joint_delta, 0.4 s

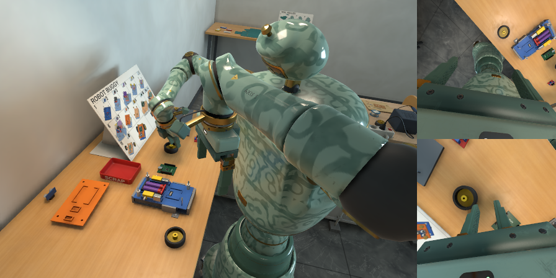R joints 92 79 -103 132 -133 113 -9, 283 -361 83, -29 -13 -95, -43 90 0, 30. L joints 142 33 -98 121 162 -104 117, 333 102 350, 0 0 -100, 0 -100 0, 110. Torso joints 294. Base. Camera 526 478 728, -35 -74 -57, -93 37 9

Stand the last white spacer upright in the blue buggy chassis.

R481655463488321595151500 B500500500
